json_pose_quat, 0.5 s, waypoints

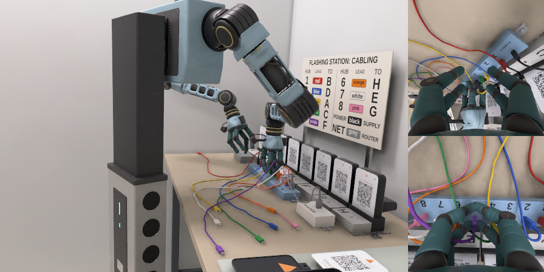R 399 -87 57, -3 -1 -100, 38 93 -2, 0, tips 19 -5 129, 19 4 130, -19 6 130, -19 -12 130. L 396 62 113, 5 -50 -86, 100 10 0, 38, tips 18 27 131, 19 -27 131, -19 -27 131, -19 27 131. Base. Camera -546 -959 407, 58 80 -18, 81 -58 3
{"right": {"position": [0.399, -0.087, 0.057], "rotation": [0.013, -0.192, -0.981, 0.006], "gripper": 0.000, "thumb": [0.019, -0.005, 0.129], "index": [0.019, 0.004, 0.130], "middle": [-0.019, 0.006, 0.130], "ring": [-0.019, -0.012, 0.130]}, "left": {"position": [0.396, 0.062, 0.113], "rotation": [0.192, 0.649, 0.715, -0.176], "gripper": 0.038, "thumb": [0.018, 0.027, 0.131], "index": [0.019, -0.027, 0.131], "middle": [-0.019, -0.027, 0.131], "ring": [-0.019, 0.027, 0.131]}, "base": [0.000, 0.000, 0.000]}

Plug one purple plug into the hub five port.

{"right": {"position": [0.399, -0.086, 0.045], "rotation": [0.019, -0.195, -0.981, 0.006], "thumb": [0.019, 0.019, 0.113], "index": [0.019, -0.032, 0.100], "middle": [-0.019, -0.030, 0.101], "ring": [-0.019, 0.026, 0.103]}, "left": {"position": [0.397, 0.061, 0.112], "rotation": [0.194, 0.649, 0.714, -0.179], "middle": [-0.019, -0.028, 0.131]}, "base": [0.000, 0.000, 0.001]}
